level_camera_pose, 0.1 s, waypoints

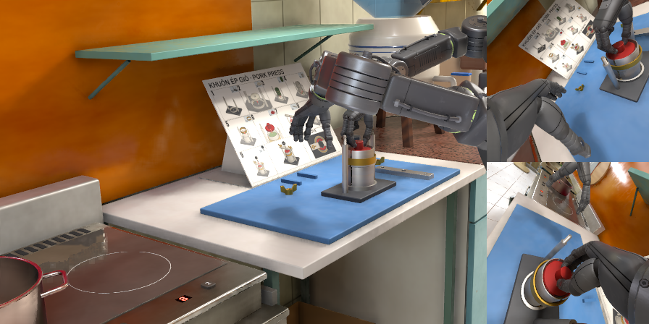R 275 389 1687, -2 100 -4, -94 -3 -33, 17, tips 13 24 104, 20 54 105, 5 53 105, -9 36 47, -18 35 43. L 153 346 1528, 0 100 0, 43 0 -90, 81, tips 12 16 101, 17 -94 102, 3 -95 103, -11 -95 100, -24 -93 82. Base. Camera 533, -1 24 97, 100 5 0
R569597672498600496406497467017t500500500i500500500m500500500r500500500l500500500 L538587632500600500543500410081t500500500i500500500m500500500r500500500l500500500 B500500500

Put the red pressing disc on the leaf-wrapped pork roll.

R569597672498600496406497467003t499503500i499498500m500498500l501499501 Ll500501500
